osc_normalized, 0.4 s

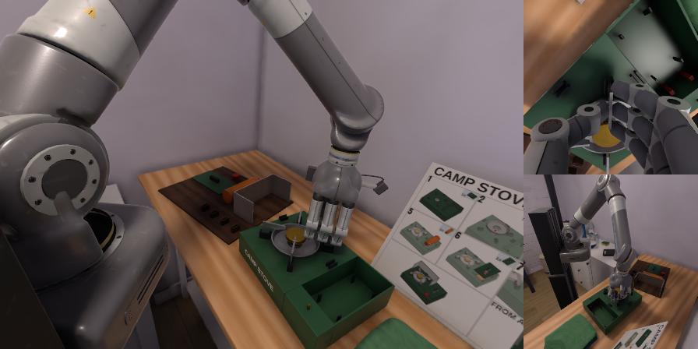R 319 -383 125, -8 8 -99, -98 18 10, 0, tips 0 -13 176, 30 9 178, 0 10 178, -30 10 178. Base. Camera -157 -255 508, 89 4 -46, 7 -100 5

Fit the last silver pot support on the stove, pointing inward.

[0.000, 0.000, 0.000, 0.000, 0.000, 0.000, 0.88, 0.000, -0.058, 0.009, 0.000, 0.061, 0.008, 0.000, 0.050, 0.004, 0.000, 0.057, 0.008, 0.000, 0.000, 0.000]
